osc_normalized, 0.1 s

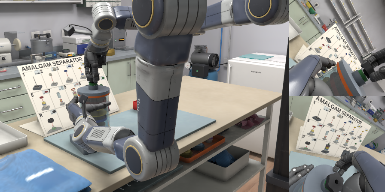R 607 -32 260, 0 0 -100, 91 -42 0, 43, tips 14 17 124, 24 76 125, 6 75 126, -10 42 57, -22 41 51. L 600 -15 179, 34 -93 11, -94 -34 0, 96, tips 15 18 120, 21 -110 122, 4 -112 122, -12 -113 118, -28 -110 98. Base. Camera -280 663 515, 65 -70 -28, -73 -68 0

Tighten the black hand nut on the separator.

[-0.003, -0.002, -0.001, 0.002, -0.003, 0.329, -0.01, 0.007, 0.005, 0.000, 0.000, 0.000, 0.000, 0.000, 0.000, 0.000, 0.000, 0.011, 0.021, -0.007, 0.005, -0.005, -0.001, -0.002, 0.000, 0.000, 0.000, 0.000, -1.00, 0.000, 0.000, 0.000, 0.000, 0.000, 0.000, 0.000, 0.000, 0.000, 0.000, 0.000, 0.000, 0.000, 0.000, 0.000, 0.000, 0.000, 0.000]
